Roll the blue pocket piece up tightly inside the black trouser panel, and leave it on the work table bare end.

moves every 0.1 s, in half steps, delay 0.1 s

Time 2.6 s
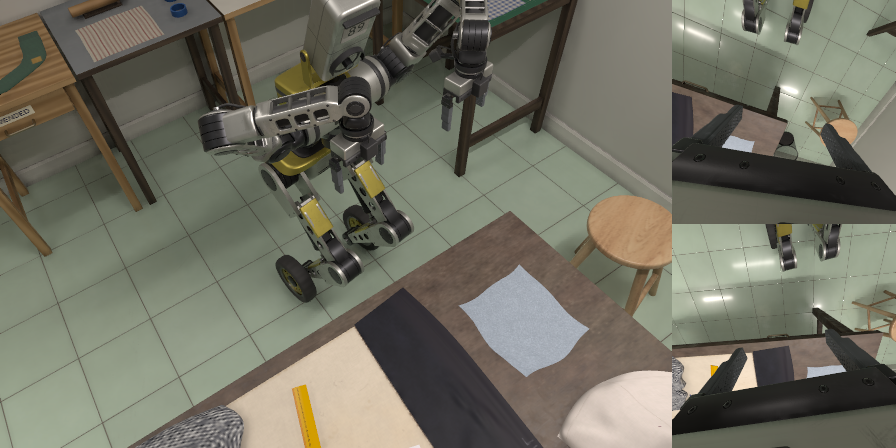C552 R499725461500600500575500566110e429690464 L561726506500600500575500566110e569684577

hold
R500496500 L500496500
R500486500e500486500 L500486500e500486500
R500474500e500472500 L500474500e500472500
R500464502e500462500 L500464500e500462500
R500454500e502458502 L500454500e500460500
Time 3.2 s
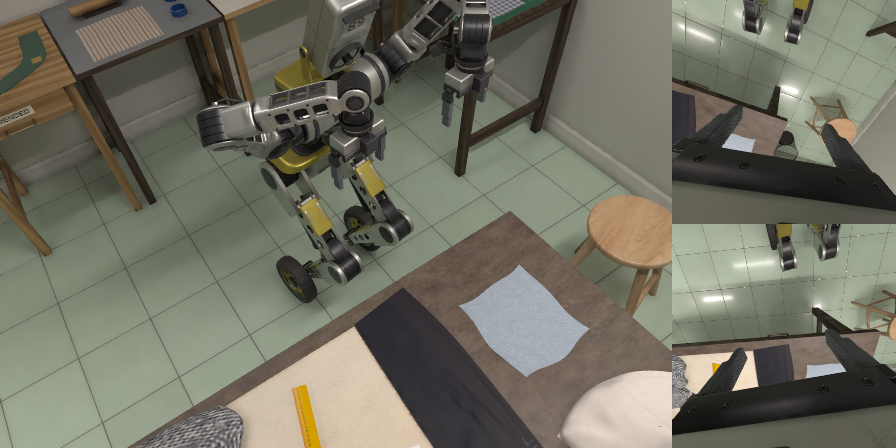C552 R499720461500600500575500566110e429685464 L561721506500600500575500566110e569679577

R500446500e502456502 L500448500e498458498
R500452500e502458500 L500454500e498458498
R500460500e500460500 L500458500e500458500
R500462500e500460500 L500460500e500460500
R500460500e500460500 L500460500e500460500
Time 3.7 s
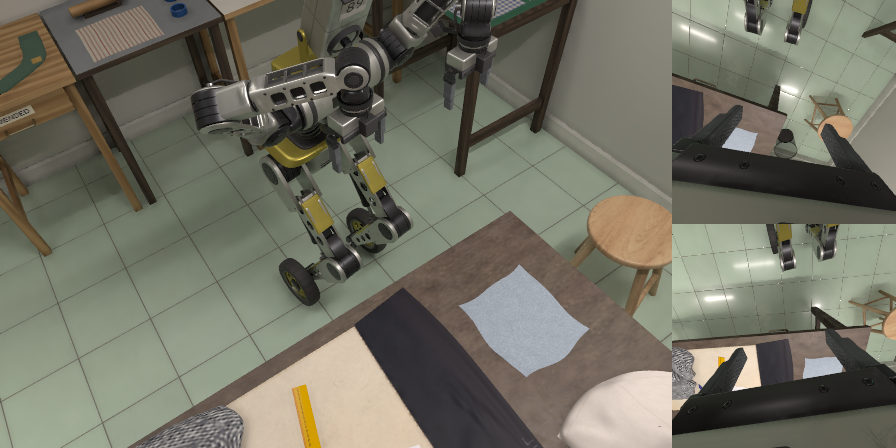C552 R499706461500600500575500566110e430673464 L561707506500600500575500566110e569667577

R500460500e500460500 L500460500e500460500
R500460500e500460500 L500460500e500460500
R500462500e500460500 L500462500e500460500
R500460500e500460500 L500462500e500460500
R500462500e500460500 L500462500e500460500
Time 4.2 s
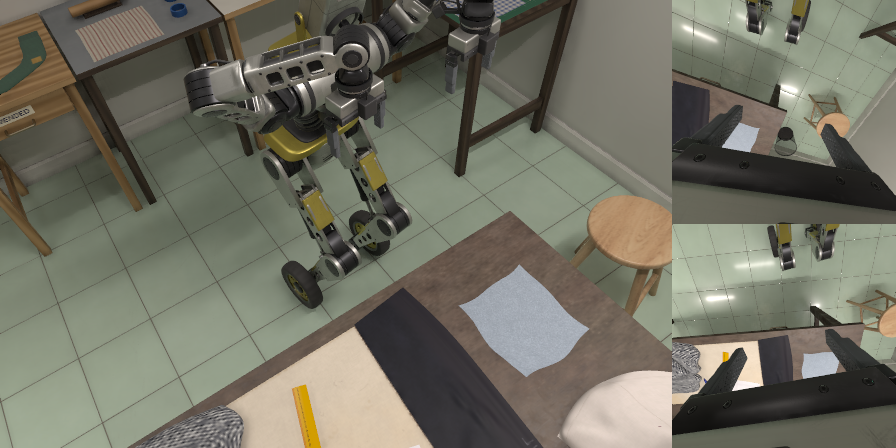C552 R499694461500600500575500566110e430662464 L561696506500600500575500566110e569656577

R500462500e500460500 L500462500e500460500
R500462500e500460500 L500462500e502460500
R500468500e498462498 L500466500e502460502
R500480500e497470496 L500478500e502468502
R500492500
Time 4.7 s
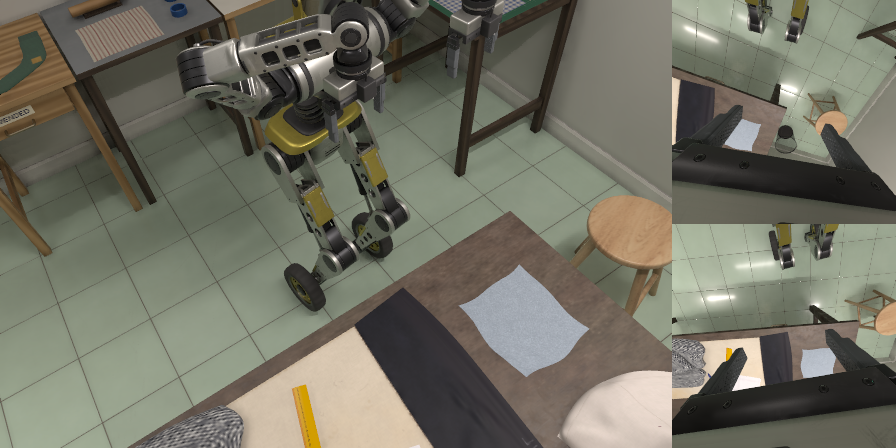C552 R499687461500600500575500566110e429652464 L561687506500600500575500566110e569646577

hold
hold
hold
hold
hold
B500500495
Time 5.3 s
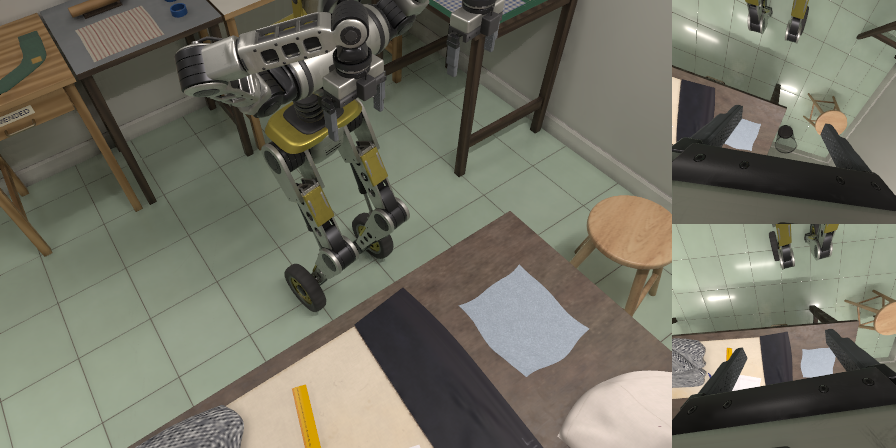C552 R499687461500600500575500566110e429651464 L561688506500600500575500566110e569646577

B501500485
B502500474
R498500498 B503500464
L500500498 B504500455
B504500447
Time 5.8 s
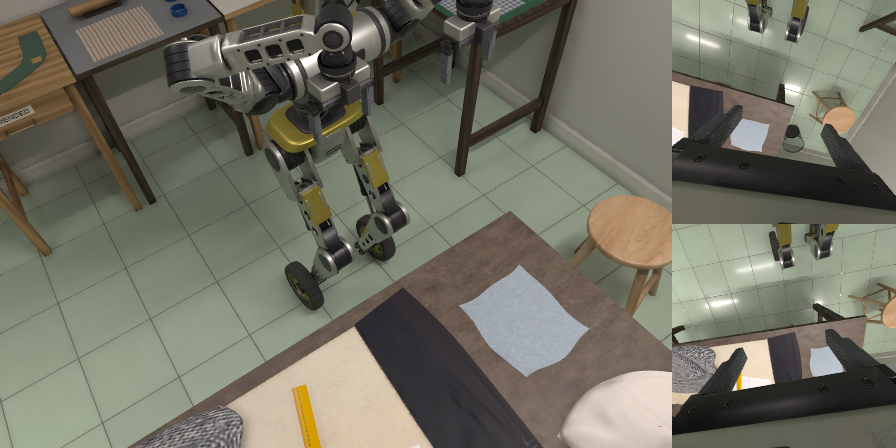C552 R486687458500600500583500555110e420651469 L554688494500600500583500555110e571646565

L498500498 B504500440
B505499434
B506499429
R498500498 B506500425
B506500422
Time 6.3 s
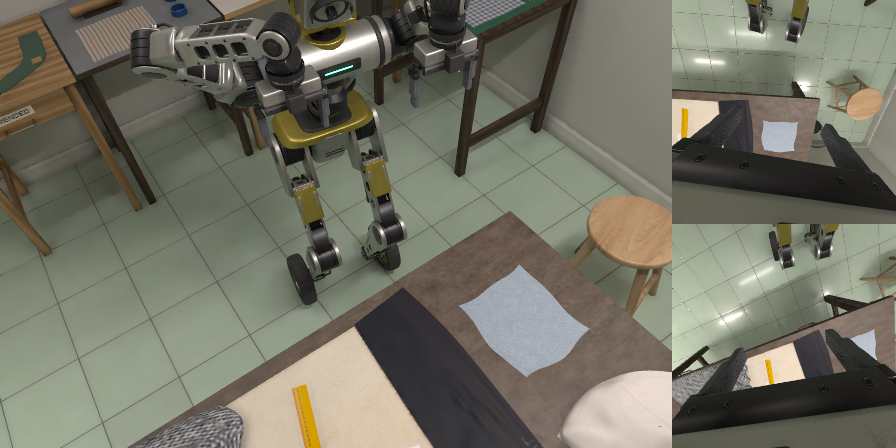C552 R463687456500600500594500534110e400652484 L538688475500600500594500534110e571646538

B506500422
B506499423
B505499425
B505500428
B505500433
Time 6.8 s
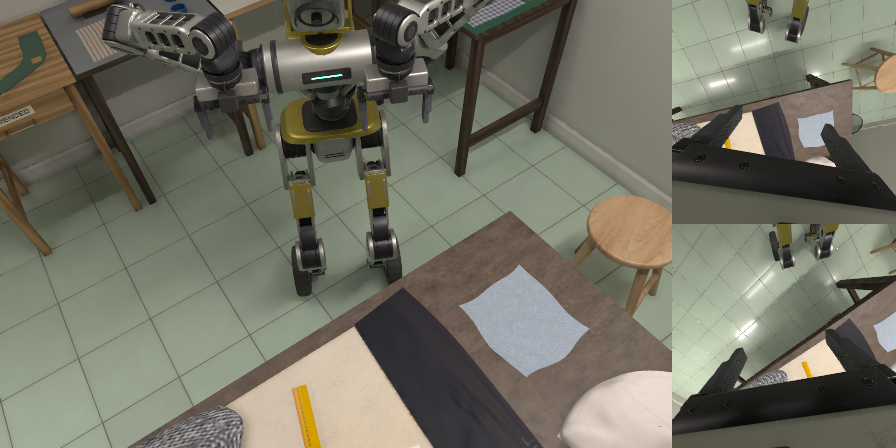C552 R435687462500600500600500505110e382652507 L512688458500600500600500505110e562646509

B505500439
B504500447
B503500455
R502498500 B503500464
B502500474
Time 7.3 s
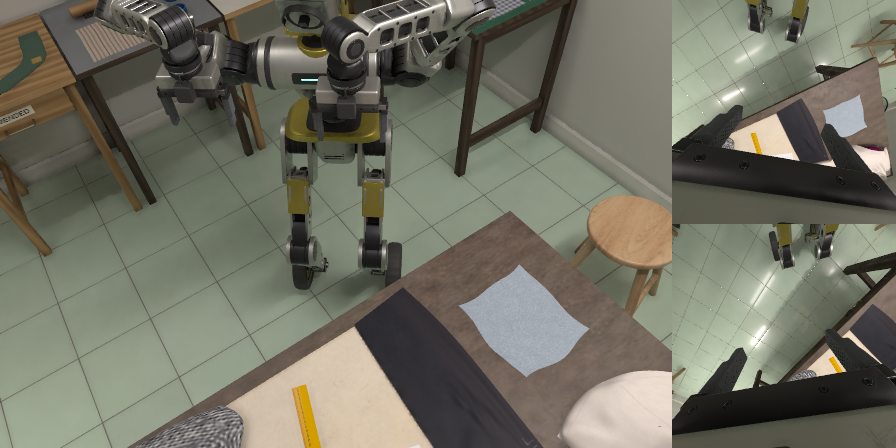C552 R418686470500600500599500485110e375652524 L492688451500600500599500485110e552646491

L502500500 B501500484
R502500500 B502500494
B508500500
L502500498 B519500501
B532500500
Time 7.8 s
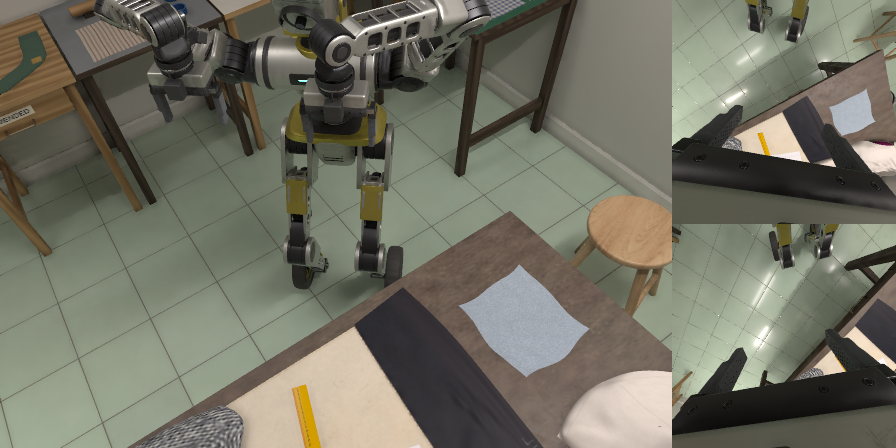C552 R416686468500600499599500483110e374651522 L491687448500600500599500483110e550646486

B543500500
B552500500
B558500500
B562500500
B562500500
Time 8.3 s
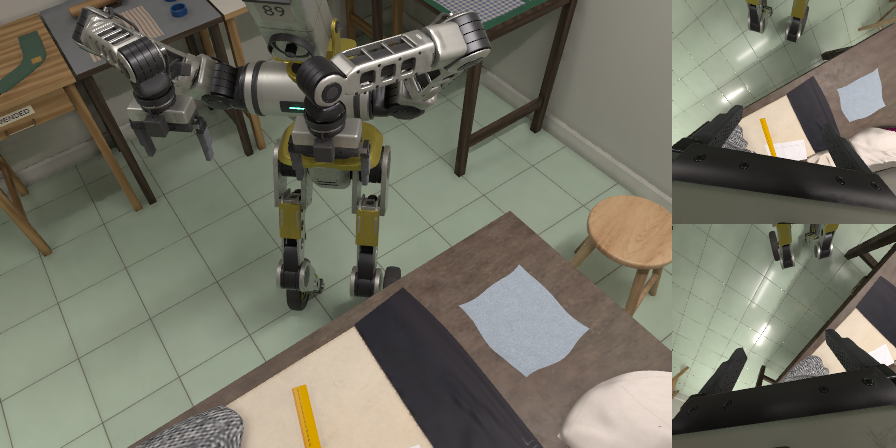C552 R410686435500600500599500483110e369651494 L485688415500600500599500483110e545646457

B560500500
B556500500
B549500500
B540500500
B528500500
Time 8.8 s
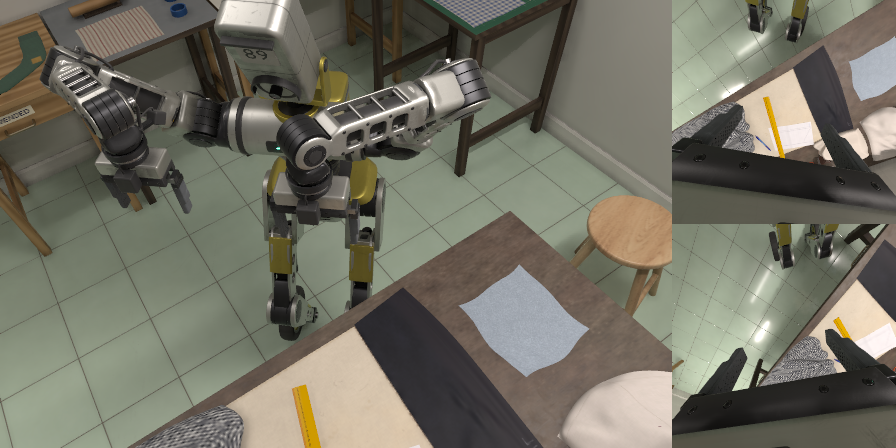C552 R406687407500600500599500483110e365651465 L480688388500600501599500483110e540646428

B516500500
B505500502
B501500509
B501500520
R502500498 B503500533
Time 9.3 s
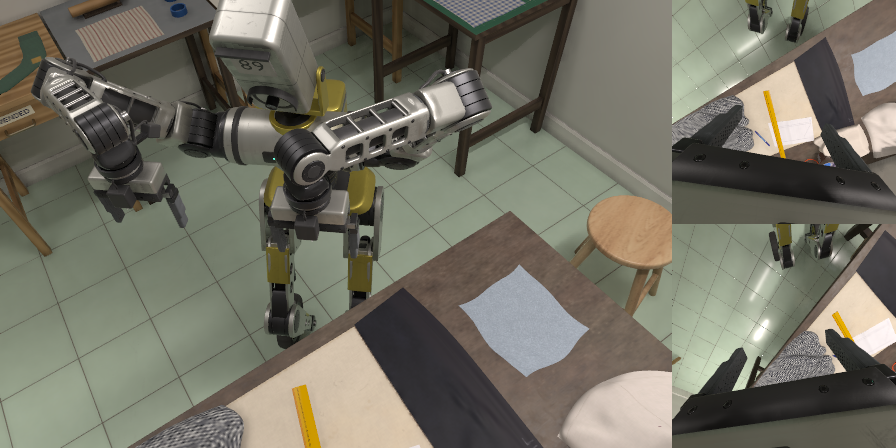C552 R408686404500600500599500486110e365651458 L483687386500600500599500486110e541646426

L502502498 B505500544
R504500499 B506500553
L502500500 B506500561
B507500568
L502500502 B507500573
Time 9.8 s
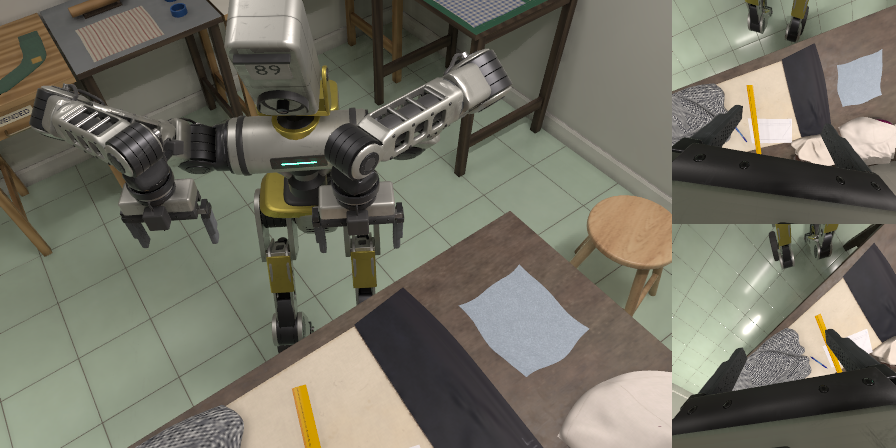C552 R427686390500600500600500507110e373651433 L504688388500600500600500507110e552646440

B507501575
B507501575
B508500574
B507500571
B506501566
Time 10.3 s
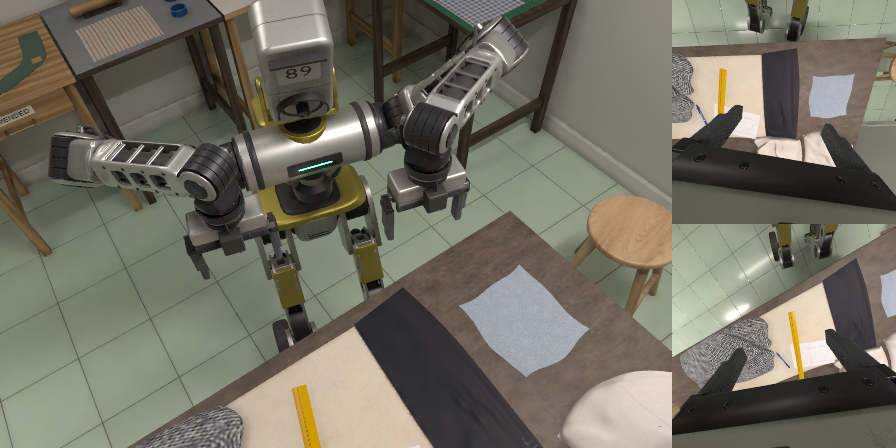C552 R458686377500600500593500538110e391651405 L532688400500600500593500538110e562646462

B506501559
B505500550
B504500540
L498498498 B503500529
R498500500 B501500517
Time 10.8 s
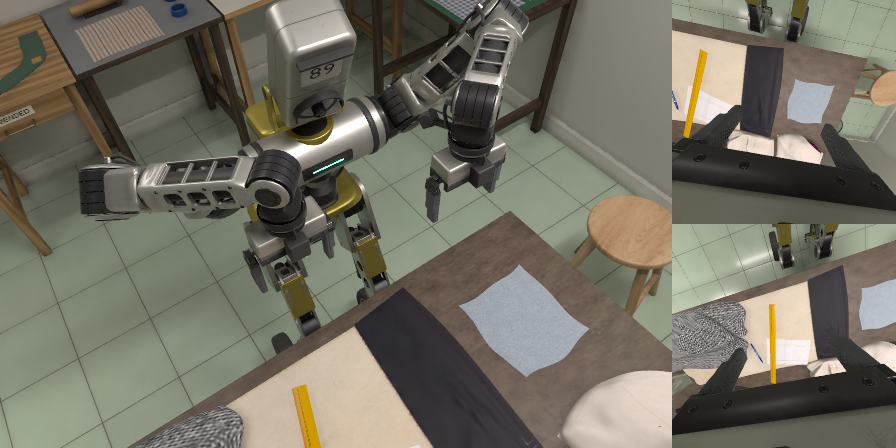C552 R475686375500600500585500552110e407651390 L545687409500600500585500552110e564646477

L498500498
hold
hold
hold
R500500500
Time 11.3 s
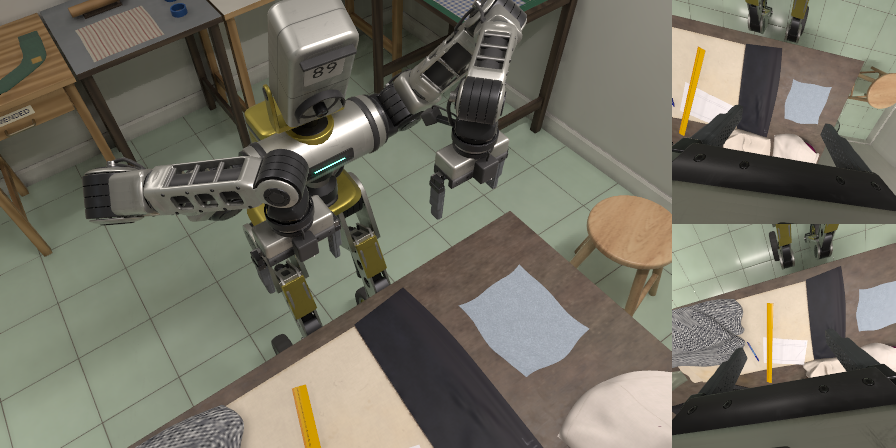C552 R475686375500600500585500552110e407651390 L544687409500600500585500552110e564646477

hold
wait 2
R528528511507522503492 L510528490505480503492
R557558523513544506483 L523558480510458508483
R576578528515550507500e565492489 L532578474512452510500
R585586532517550505475e571494490 L534584472510452510475e533538468
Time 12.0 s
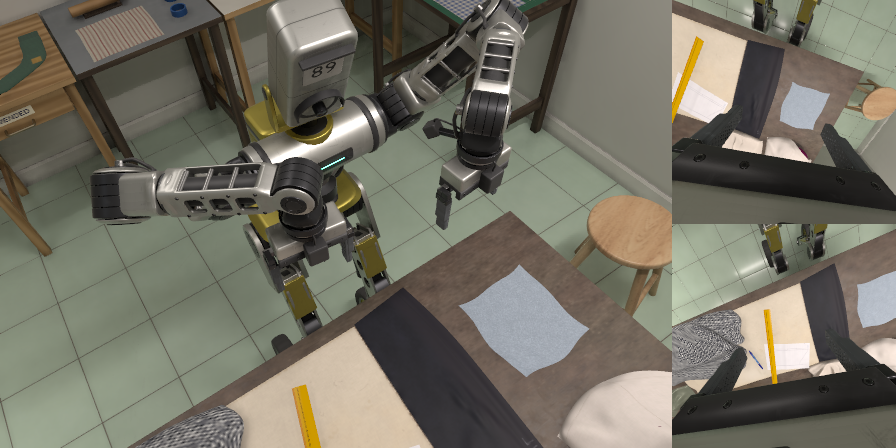C552 R483695379498600507594500533110e416650388 L548696406495600504573500568110e566649473

R590592537516552501500e579502486 L534592472508452511500e543550468
R596598540516552501492e582512484 L539598467506452513470e546558470
R601604542518552499500e586520483 L541602467506452513500e546568472
R602606541517552495492e587528485 L541602467504452513492e542568474
R602602539517550493500e583534488 L539600465502452514500e537566479
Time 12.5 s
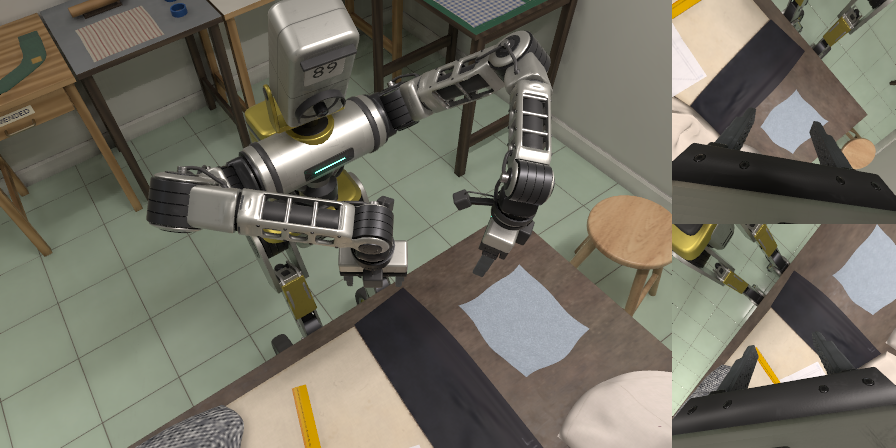C552 R509722389503597523599501484068e440654384 L558722398481598507535500594068e578665465

R600600538517550493491e581538490 L539598467502452514491e536570484
R596596536515552491500 L535596470502452514500
R589590535514552489492 L534590472500452512492
R579580533514552487500 L530578475498452513500
R570570527512550488496 L528568477496454513496
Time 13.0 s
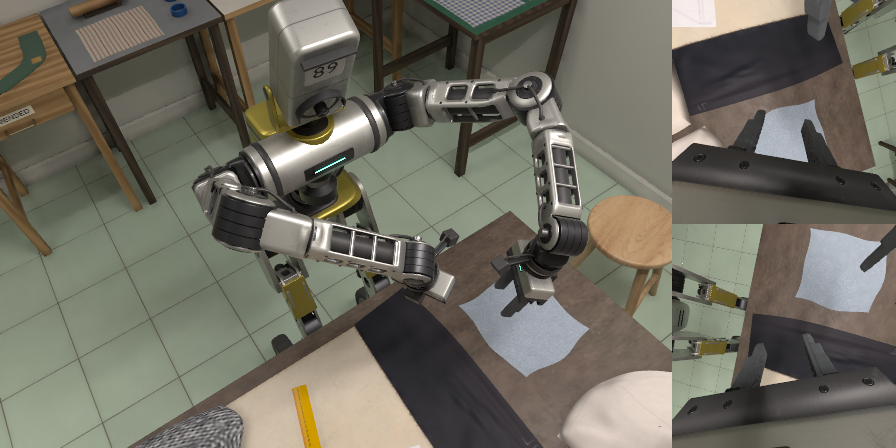C552 R535748400522592531580501440052e460665383 L568749389467594497489499599052e585682461

R561560524508540488500 L525560479496462511500
R556556521505530491496 L519554482495472509496
R554552519505526491500 L519552482497476507500
R550550518505524491496 L519550482497478505496
R545546517503524491500 L518546485497478505500
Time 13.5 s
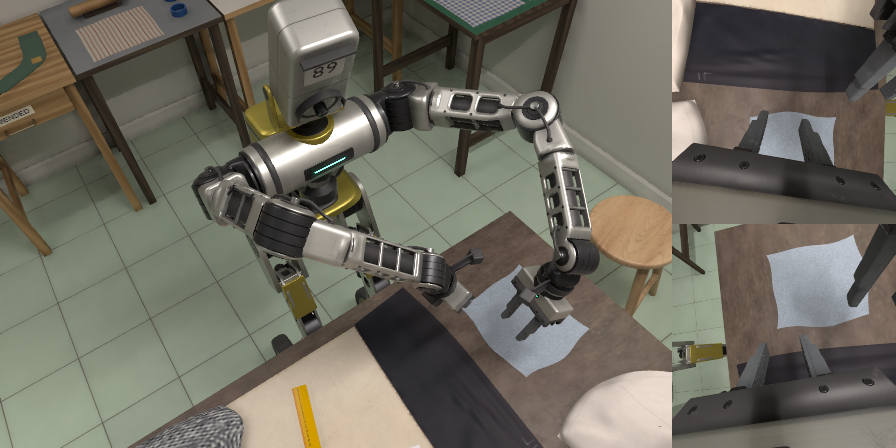C552 R551765406540588528556501417040e473674386 L574765384461591483458499591039e588692461

R543542517503524491496 L516542487495478505496
R539538516503524491500 L516538487495478505500
R535536512503524493496 L514534487497478505496
R528530511503524493500 L510530490497478505500
R522522508503522491500 L509524492495478505500
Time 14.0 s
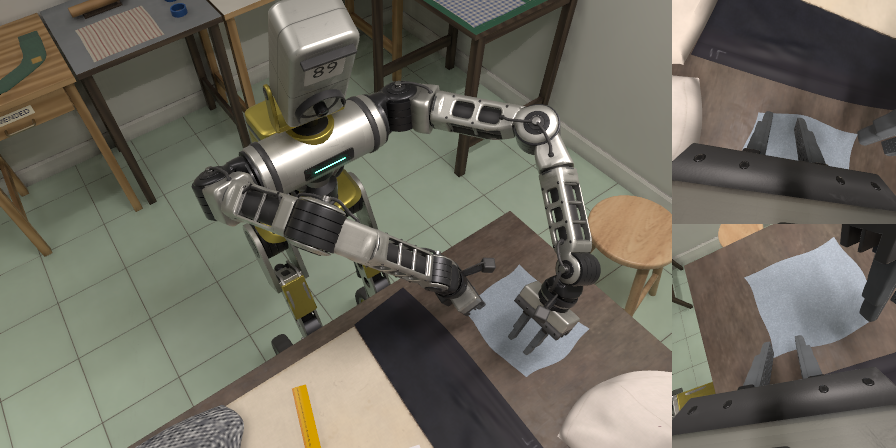C552 R562776410551584520536500407032e483679394 L578776380462588472440500580032e589699461

R513512506 L505512495496486503500
R504504501500504498500
hold
hold
R502524502500496500500 L502524500500498500500
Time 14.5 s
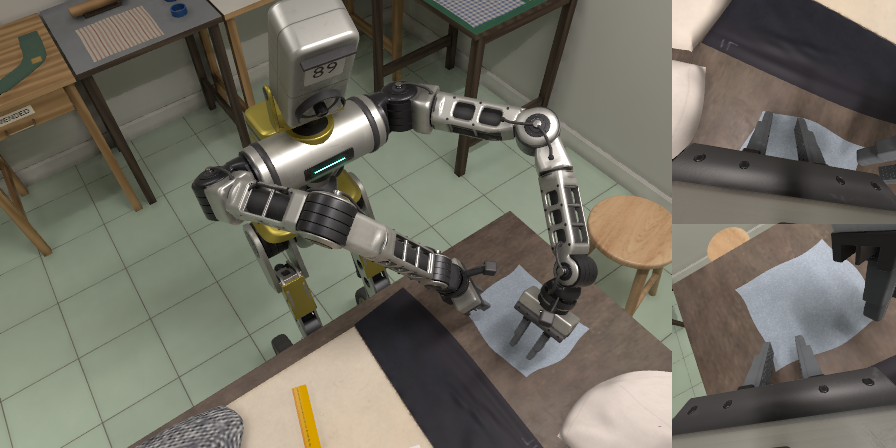C552 R564778411555582516528500404032e485680396 L579778379463587467434500575032e590700462

R504548501500494500503 L504548499500496500503
R504556499500494502500 L504556499500494500500
R504550497500494500500 L504550497500494500500
R502538500 L502538500
R500526500 L502526500
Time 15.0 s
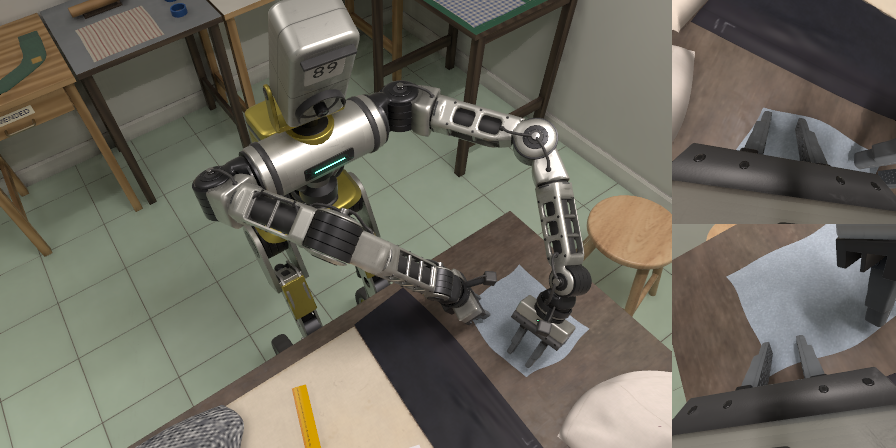C552 R565790411554582519533500405035e487693393 L580790379464587466431500572035e589708460

R500516500 L500518500
R498518500500500502490 L500518502500500500490
R499518496 L497518505
R499518494501498504490 L495518509500500500490
R500518490 L492518512
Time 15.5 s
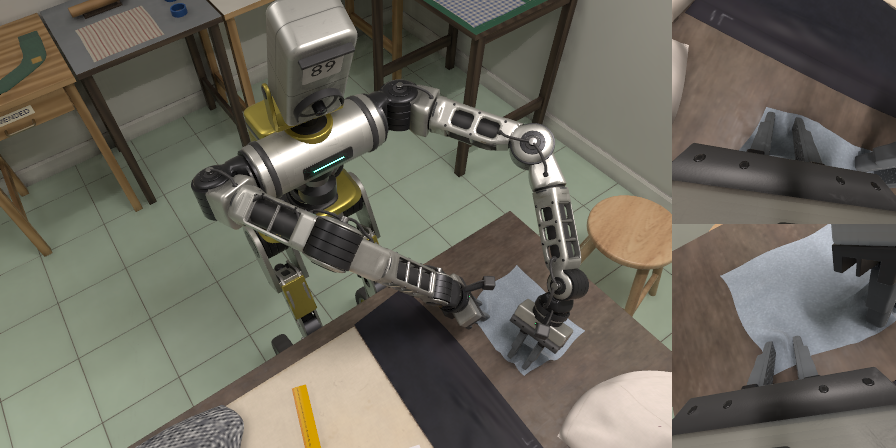C552 R566791409556581518533499405017e487694392 L579791380463586464431500572017e589709461

R499518492501500504492 L494518511502500500491
R500518488 L492518512
R499518492501498504495 L494518511502500500495
R499518494 L494518511
R498518498
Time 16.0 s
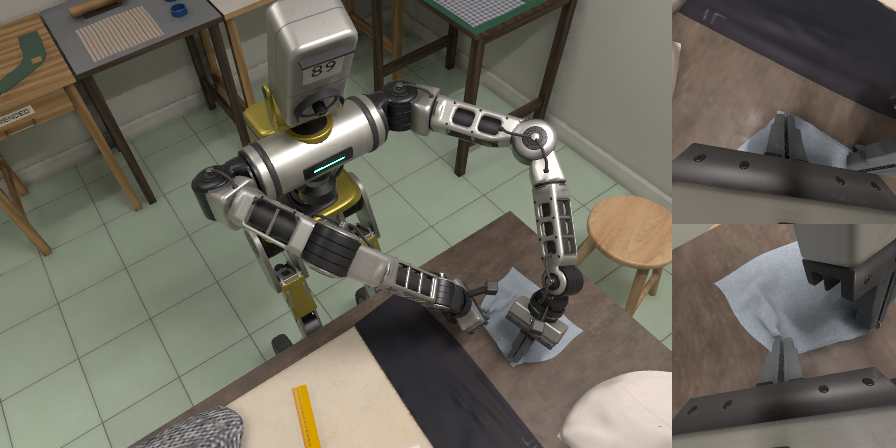C552 R567791407556581519533499406004e486696390 L578791381464586464430501572002e590708463

hold
hold
R497490494501500504490 L493490507
R492458489 L487458506
R490422492 L484420499
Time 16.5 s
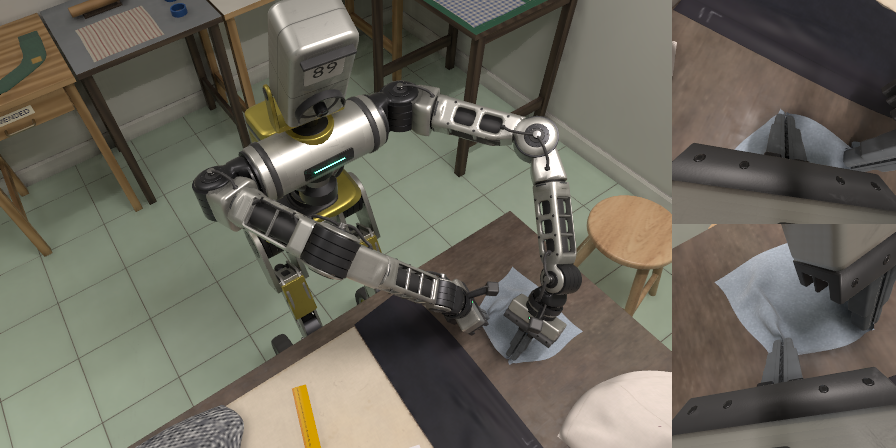C552 R566787406554582519533500406002e485692390 L576788382463586465430500572002e591705464

R481406493 L477404498
R472404493 L470406493
R463408488 L463410488
R445414477500502502500e440420494 L445414477500502500500
R427420464500504502500e423424489 L427420464500504500500
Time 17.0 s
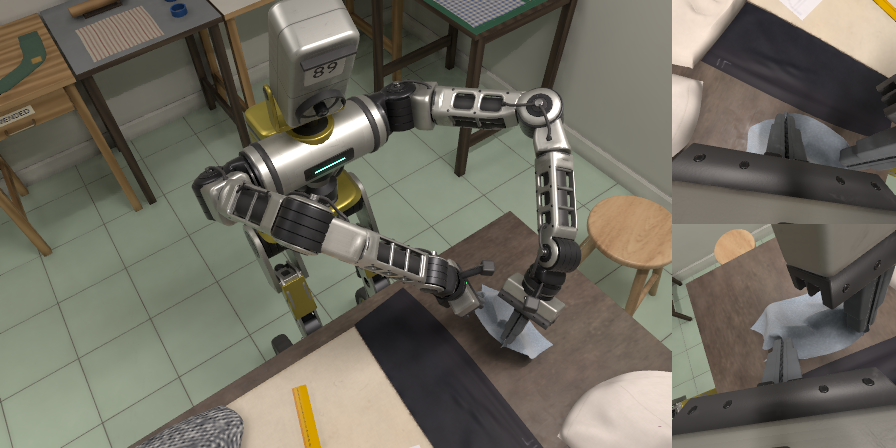C552 R555760401554582518532500405002e473669389 L564760378463586465431500572002e590689466

R408428451500504500500 L406428451502506500500
R394436441500504500500 L392434441
R394450441 L394448439500504500500
R403466446500504502500 L403466446498504500500
R419486451 L419484451e450488448
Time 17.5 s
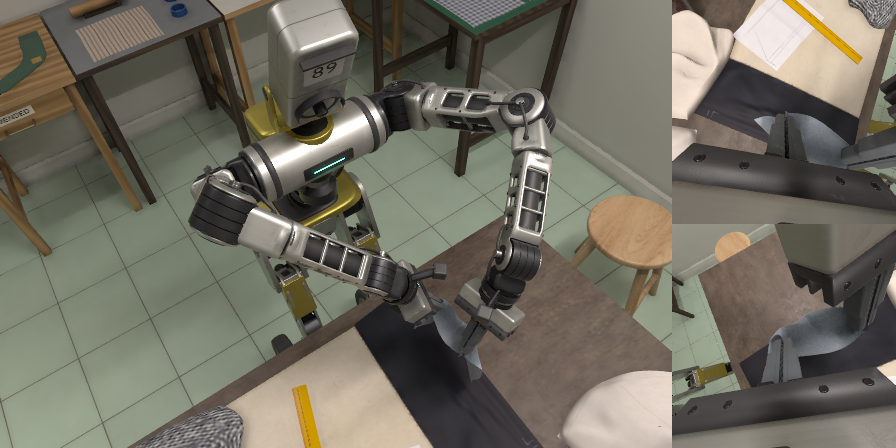C552 R530746388555582516528500404002e443656382 L539746364462587467434500575002e577680450

R429498455 L430494457e453492453
R438504460 L439500464e458500458
R445504465 L446502467e461504464
R453502472500500500500 L454502471
R464502478e453518488 L464500478
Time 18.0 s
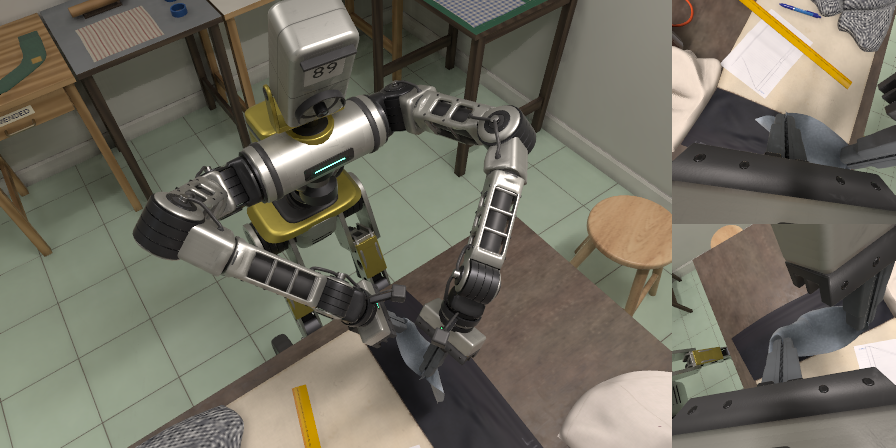C552 R512746377555582516528500404002e425658379 L522746354462587467434500575002e565680439

R482502487 L482500489
L495502497
hold
hold
hold
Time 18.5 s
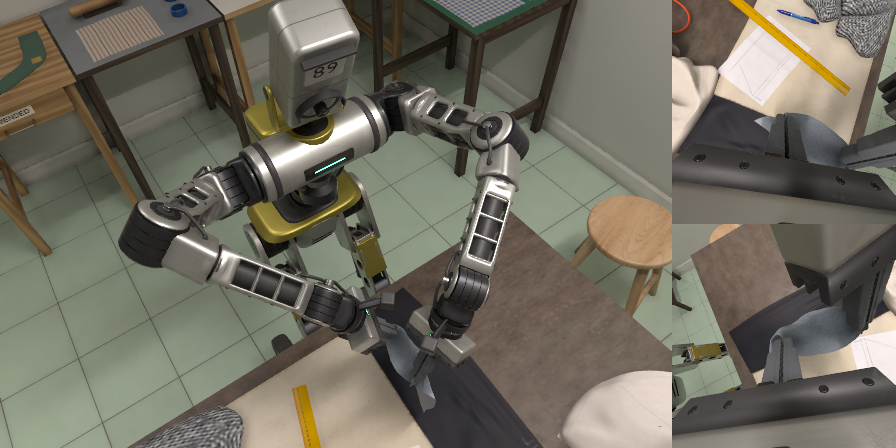C552 R511746376555582516528500404002e422660377 L520746353462586467434500575002e563680437

R500500500
hold
hold
hold
hold
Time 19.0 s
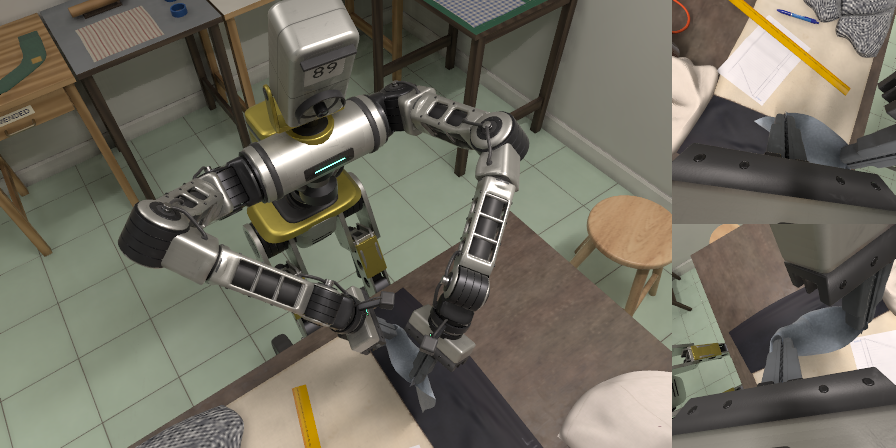C552 R511746376555582516528500404002e422660377 L520746353462586467434500575002e564680437

hold
hold
hold
hold
hold
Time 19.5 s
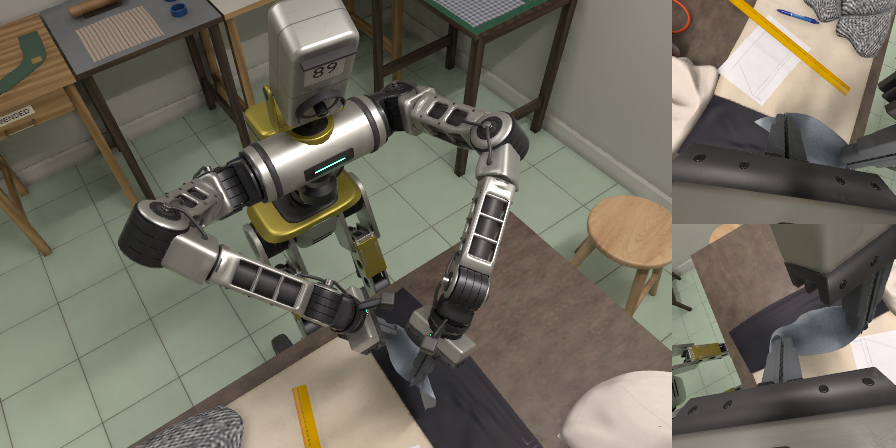C552 R511746376555582516528500404002e422660377 L520746353462586467434500575002e564680437

hold
hold
hold
hold
hold
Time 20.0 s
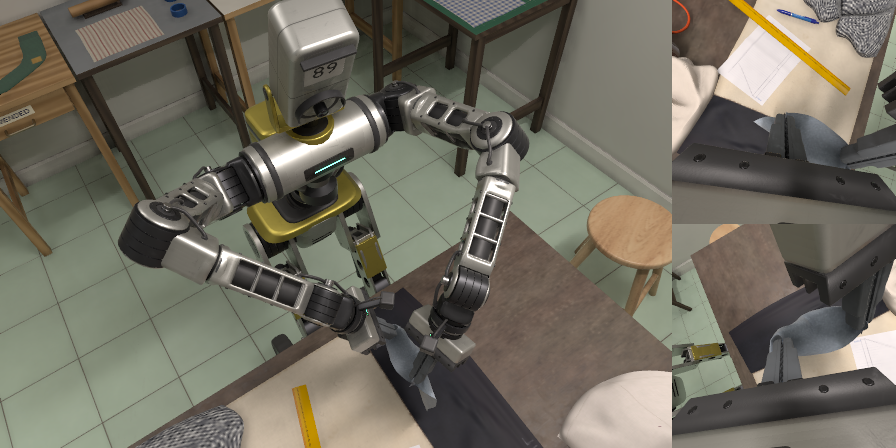C552 R511746376555582516528500404002e422660377 L520746353462586467434500575002e564680437

hold
hold
hold
R503508504 L504506501
R507516507 L509516505
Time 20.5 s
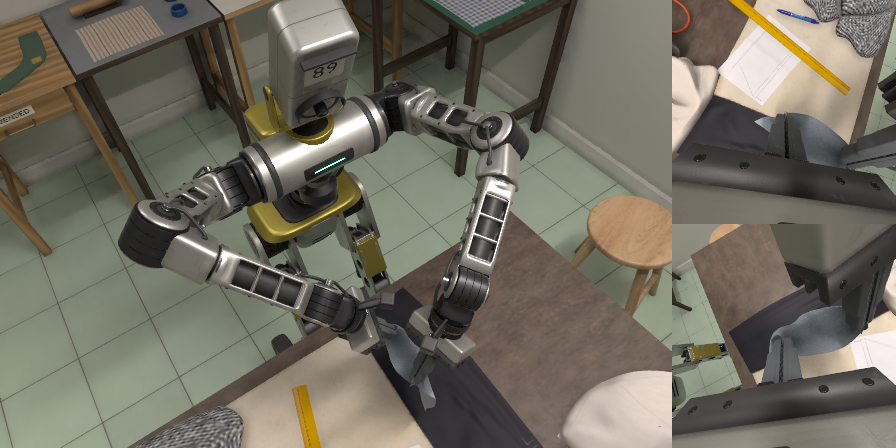C552 R512747377555582516528500404002e422660377 L521747353462586467434500575002e564681437

R512520508e512516488 L514522508
R516524509e513522483 L518524509
R522532512e528522483 L525532514
R532542519e549518488 L532542519
R539548524e562516493 L538550522
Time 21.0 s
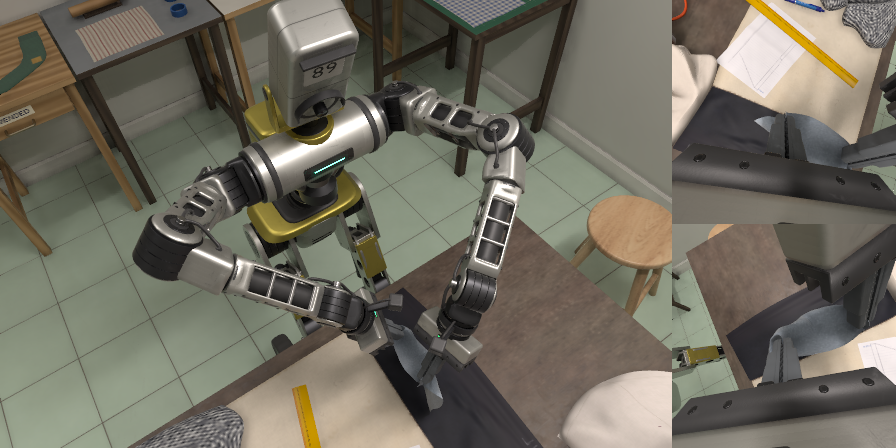C552 R517755380555582516528500404002e430665374 L526755356462586467434500575002e569684440

R539552524e566518497 L539554524
R536552522e564520497 L536552522
R532550519e559522498 L532550519
R527548518e555524501 L529550517
R525548516e551526501 L527550518502500500500
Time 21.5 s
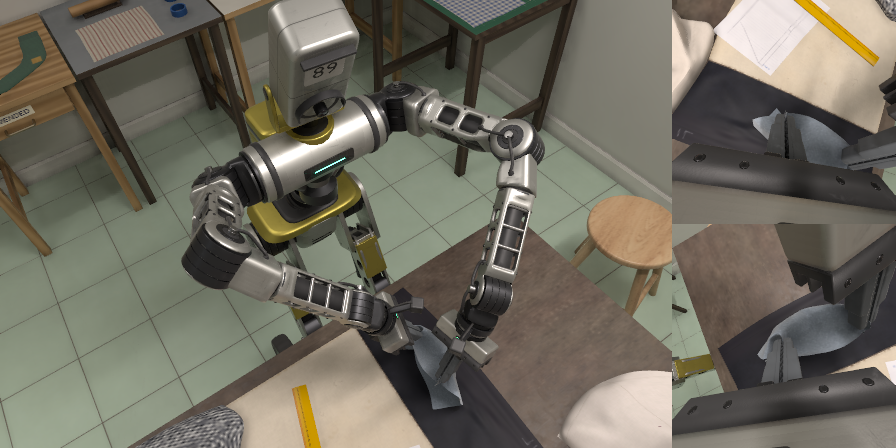C552 R527770386555582516528500404002e447671373 L537770362462586467434500575002e575691443

R520546513502500500500e543526501 L520546513
R513544506e532528499 L514544508
R502542502e519530495 L504542501
R493538497e508528490 L495538497
R489534494e498530486 L489534494
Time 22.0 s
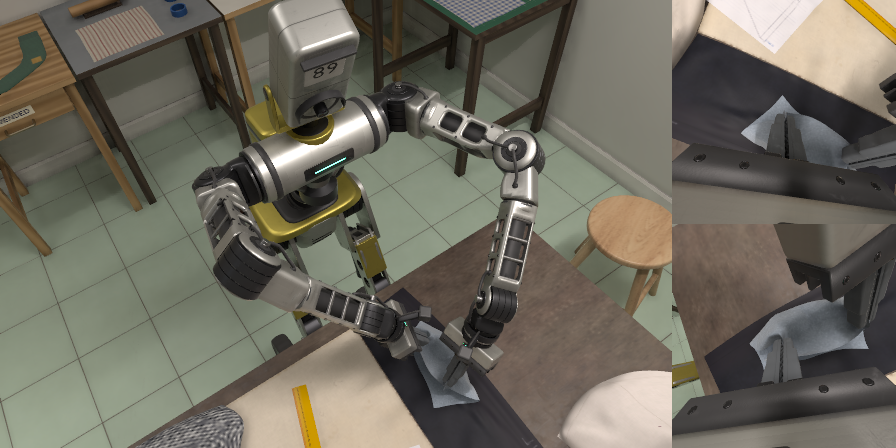C552 R529781387555582517528501404002e455679372 L539781364462587467434499575002e576699443

R486532490e491530485 L486532492
R484530489e487528486 L482530491
R482526489e483526485 L480526489
R480522489e482522487 L482522489
R482518489500500500528e482518489 L484518489500500500528
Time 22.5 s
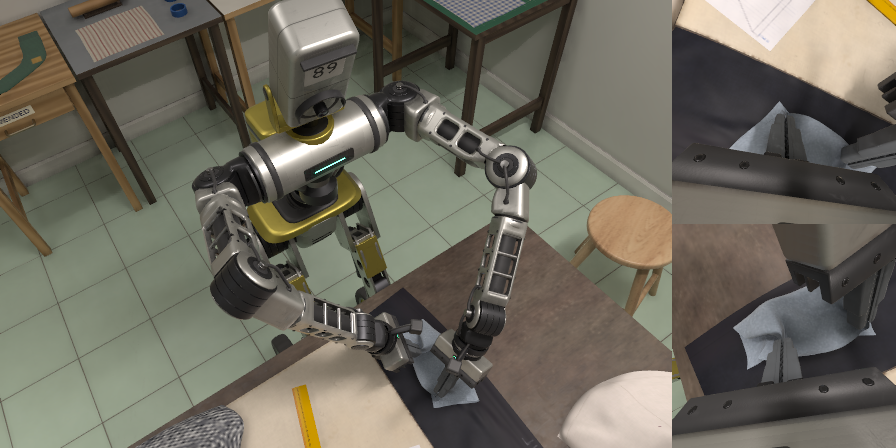C552 R524789384555582517528501404003e451687368 L534789361462587467434500575002e572704438

R489510494e489510494 L489510494
Re500502500
R500500500e500500500
Re500500500
Re500500500
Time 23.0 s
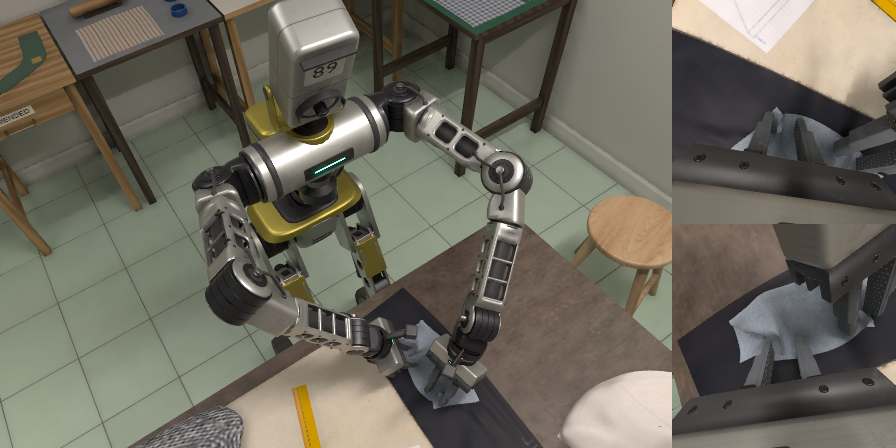C552 R523790384555582517528501404030e449688367 L533790360462587467434500575030e571705437

Re500500500
Re500500500
Re500500500
Re500500500
Re500500500
hold
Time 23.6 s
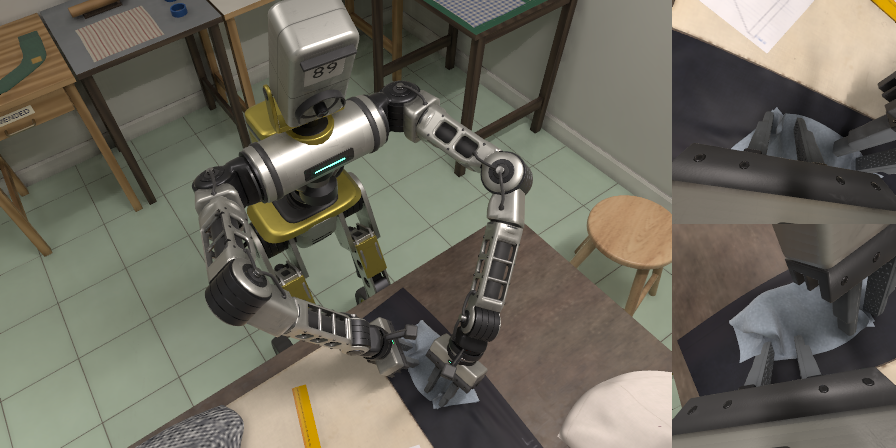C552 R523790384555582517528501404030e449688367 L533790360462587467434500575030e571705437

hold
R494478499 L505478503
R487458496 L508458509
R483452497 L511450514
R478458500502498498508 L512458520498502500504
R462466513506490487500 L510470537493504507500
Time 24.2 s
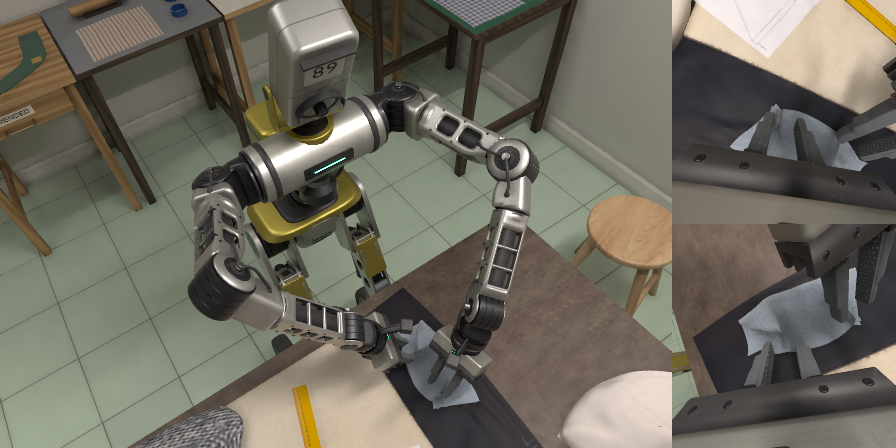C552 R519780383555581517529501404038e441682367 L535781363462586467434500575034e575698441

R442476528508482476506e349580473 L506482558488508514505
R422484544511478472500e326610491 L500488585485510519500
R412488554513478469508 L493490611485510519504
R423490558513476471500 L490492630485510519500
R440496551514478473500 L485492637487510520504
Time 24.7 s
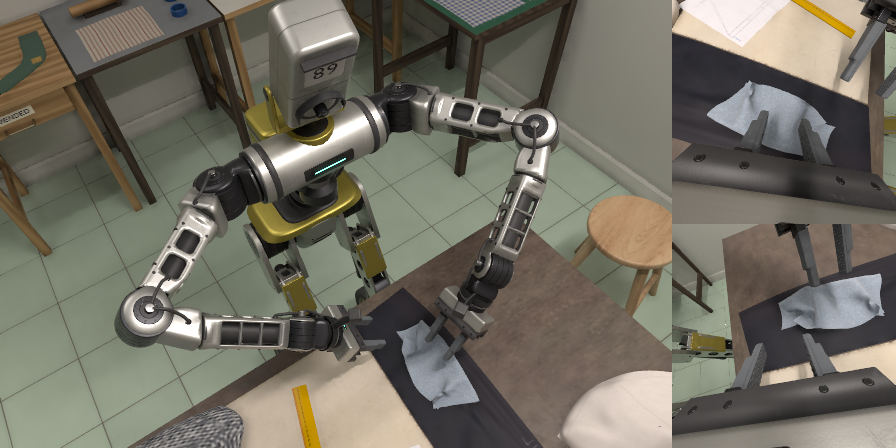C552 R499776395569563537547500412052e398708368 L535777389447574460441501580043e592699467

R466506538513486480500 L482496633487510520500e539532631
R486516527508496486500 L482498621487510520505
R497522521505500491500 L482500598487510520500
R503524516505500493500 L484502572489510520500
R501514508 L483508543493506515500
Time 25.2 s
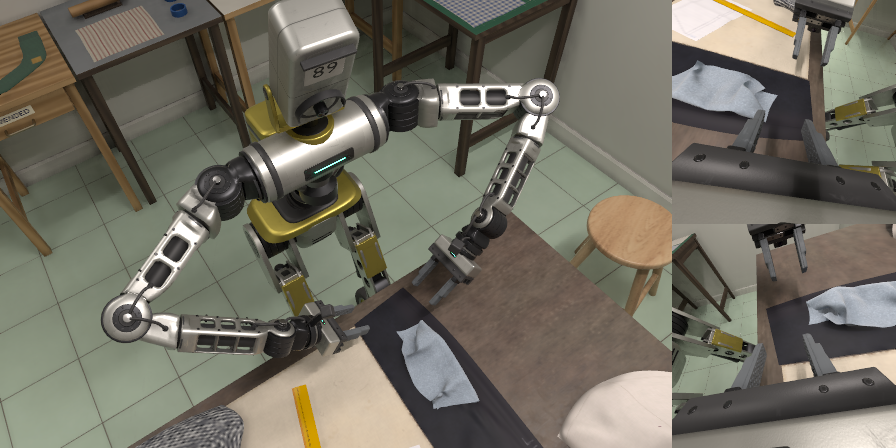C552 R495780403574550545552500415052e390719374 L530776419430556456448501585052e597711499

R501504504 L482518523496502511500
L482524511495502509500
L485524505495500507500
L492514503
L498504502500500502500
